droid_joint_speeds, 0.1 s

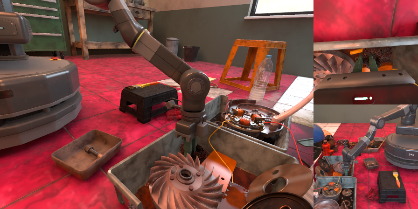R joints -50 111 12 -4 53 36, 576 503 42, 9 3 -100, -28 96 0, 18. Torso joints 24. Camera 856 171 378, -76 52 -39, 55 84 5

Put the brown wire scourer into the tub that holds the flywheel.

[0.00, 0.00, 0.00, 0.00, 0.00, 0.00, 0.65, 0.000]
